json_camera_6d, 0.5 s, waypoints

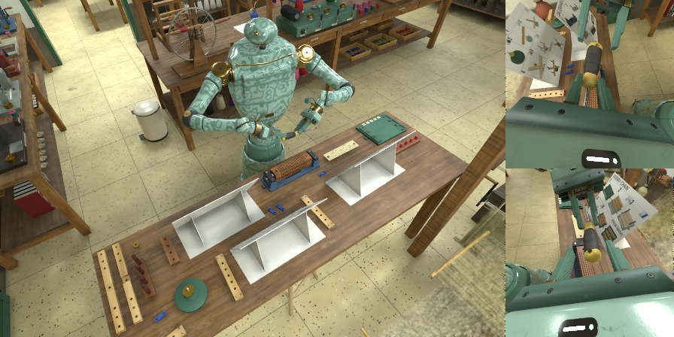R 141 -175 1463, 91 12 40, 33 39 -86, 58. L 231 -191 1488, -64 76 8, -34 -38 86, 26. Base. Camera 1279, -6 -67 -74
{"right": {"position": [0.141, -0.175, 1.463], "rotation": [0.262, -0.911, -0.318, 0.329, 0.394, -0.858], "gripper": 0.058}, "left": {"position": [0.231, -0.191, 1.488], "rotation": [-0.689, -0.527, -0.498, -0.335, -0.378, 0.863], "gripper": 0.026}, "base": [0.000, 0.000, 0.000]}

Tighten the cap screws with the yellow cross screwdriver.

{"right": {"position": [0.176, -0.166, 1.479], "rotation": [0.253, -0.913, -0.319, 0.327, 0.391, -0.860], "gripper": 0.058}, "left": {"position": [0.231, -0.192, 1.488], "rotation": [-0.688, -0.528, -0.498, -0.335, -0.377, 0.863], "gripper": 0.010}, "base": [0.000, 0.000, 0.000]}
